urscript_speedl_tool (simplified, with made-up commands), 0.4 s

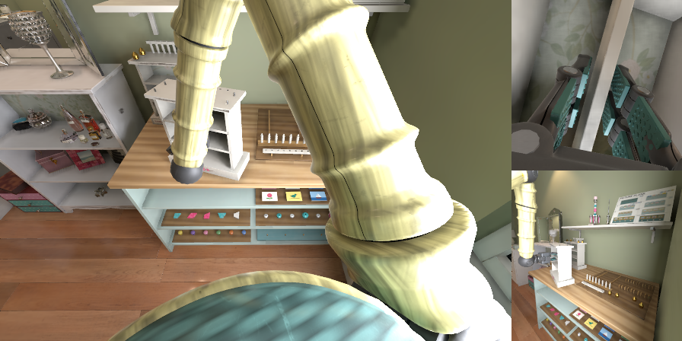R -205 405 617, -8 1 100, 0 -100 1, 24. Base. Camera 615, 0 73 69, 100 0 0

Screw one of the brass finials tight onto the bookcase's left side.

speedl(in_tool([0.047, 0.000, -0.111, 0.00, 0.00, 0.00]), a=5)
rq_move(201)
set_base([0.000, 0.000, 0.000])
